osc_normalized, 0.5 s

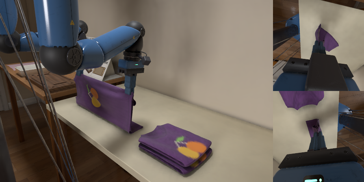R 343 -159 937, -10 0 -99, -99 2 10, 4. L 347 216 936, -10 0 -100, 99 -2 -10, 4. Base. Camera -163 -684 1199, 68 65 -34, 70 -72 1

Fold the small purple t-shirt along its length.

[-0.212, 0.003, -0.016, 0.000, 0.000, 0.000, 0.91, -0.218, 0.002, -0.016, 0.003, 0.005, 0.000, 0.92, 0.000, 0.000, 0.000]
